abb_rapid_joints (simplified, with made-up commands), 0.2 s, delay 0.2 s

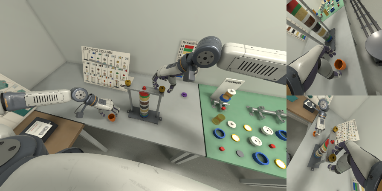R joints 101 33 -94 111 98 -52 2, 463 15 303, 0 0 -100, 25 97 0, 46, tips 15 16 124, 24 77 125, 7 77 126, -10 40 66, -21 39 60. L joints 66 85 -99 117 105 -34 -54, 372 302 75, 0 0 -100, -36 93 0, 64, tips 15 -8 124, 24 -87 125, 6 -87 126, -10 -40 66, -21 -39 60. Torso joints 728. Base. Head 15 51. Camera 123 19 654, 61 16 -78, 26 -97 0
T_ROB_R: MoveAbsJ [100.8,33.5,-94.0,110.7,98.2,-51.9,1.6], v10, fine, tool0;
T_ROB_R: g_MoveTo 46.0;
T_ROB_R: Set_thumb [14.9,16.0,124.4];
T_ROB_R: Set_index [24.2,76.9,125.0];
T_ROB_R: Set_middle [6.7,77.1,125.7];
T_ROB_R: Set_ring [-9.8,40.2,66.0];
T_ROB_R: Set_little [-21.3,39.2,59.6];
T_ROB_L: MoveAbsJ [65.6,84.6,-98.8,117.4,104.7,-34.1,-54.4], v10, fine, tool0;
T_ROB_L: g_MoveTo 64.2;
T_ROB_L: Set_thumb [15.2,-7.5,124.4];
T_ROB_L: Set_index [23.9,-86.5,125.0];
T_ROB_L: Set_middle [5.8,-86.9,125.6];
T_ROB_L: Set_ring [-10.0,-39.9,65.7];
T_ROB_L: Set_little [-21.1,-39.1,59.8];
Set_torso [728.2];
Set_base [0.0,0.0,0.0];
Set_head [14.8,51.1];

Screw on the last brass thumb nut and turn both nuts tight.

T_ROB_R: MoveAbsJ [90.3,27.4,-82.2,95.8,117.3,-71.1,-46.0], v300, fine, tool0;
T_ROB_R: g_MoveTo 46.4;
T_ROB_R: Set_thumb [14.8,16.0,124.3];
T_ROB_R: Set_index [24.2,76.5,125.0];
T_ROB_R: Set_middle [6.7,77.0,125.7];
T_ROB_R: Set_ring [-9.8,40.2,65.2];
T_ROB_R: Set_little [-21.1,39.3,59.7];
T_ROB_L: MoveAbsJ [65.7,84.7,-98.8,117.6,104.6,-34.1,-54.3], v10, fine, tool0;
T_ROB_L: g_MoveTo 64.3;
T_ROB_L: Set_thumb [15.5,-7.3,123.9];
T_ROB_L: Set_index [24.0,-86.9,125.1];
T_ROB_L: Set_ring [-10.0,-39.9,65.8];
T_ROB_L: Set_little [-20.8,-39.1,59.8];
Set_base [0.0,0.3,0.0];
